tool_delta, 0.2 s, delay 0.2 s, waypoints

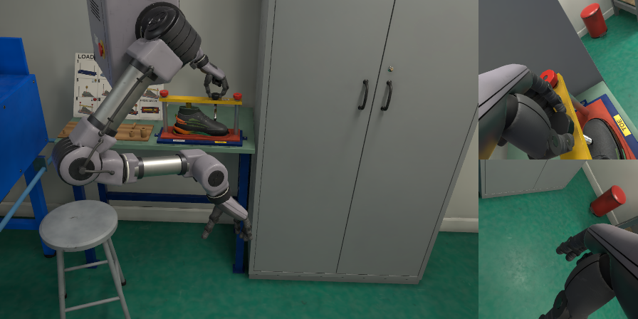R -12 809 944, -22 96 -20, 83 29 47, 96, tips 15 -12 123, 26 105 124, 5 106 125, -16 106 122, -40 102 103. L -71 703 1706, -1 100 1, -100 -1 -10, 28, tips 16 -26 124, 22 -67 125, 5 -70 125, -12 -42 56, -28 -39 51. Base. Camera 1691, 2 51 86, 100 -4 0

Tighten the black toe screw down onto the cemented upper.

R499500500500500500500t500500500i500500500 L498500500501500554485t500483495i500506498m500508497r500500499l500499499 B501500500
